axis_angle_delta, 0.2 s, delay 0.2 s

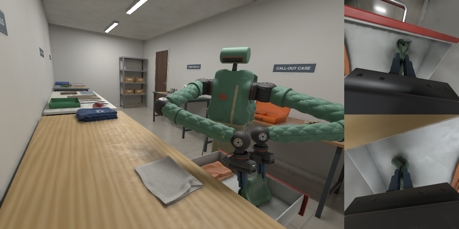R 734 210 790, 11 20 -97, -46 -86 -23, 9. L 588 288 789, 11 20 -97, 45 86 23, 11. Base. Camera 1466 208 1264, -86 -45 -24, -48 88 6

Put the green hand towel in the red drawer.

right position: -2.0 -3.9 -1.0; rotation: 0.88 -0.47 -0.01 6.2; gripper: 0.5
left position: -2.0 -3.8 -0.9; rotation: 0.91 -0.42 -0.01 6.1; gripper: 0.7
base: 0.0 0.0 0.0
